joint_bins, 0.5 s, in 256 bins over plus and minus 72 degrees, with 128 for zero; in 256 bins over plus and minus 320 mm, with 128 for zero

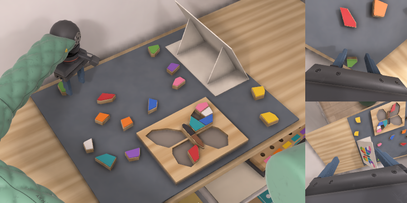R joints -19 131 32 106 129 -86 33, 666 -391 430, 0 0 -100, 0 100 0, 110. L joints 94 33 -100 81 -85 83 -102, 912 162 71, -1 0 -100, -50 86 0, 53. Torso joints 562. Camera -70 392 1092, 59 -31 -75, -46 -89 0

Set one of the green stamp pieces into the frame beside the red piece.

128 128 128 128 128 127 128 255 126 124 127 114 130 127 137 124 127
